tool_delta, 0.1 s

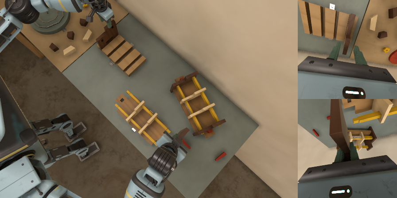R 120 891 45, 36 84 39, -72 -1 70, 16. L -216 942 627, 0 100 0, -72 0 69, 42. Base. Camera 1137, 0 97 23, 100 0 0

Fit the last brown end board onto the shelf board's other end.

R532483538500500500485 L500500500 B500500500
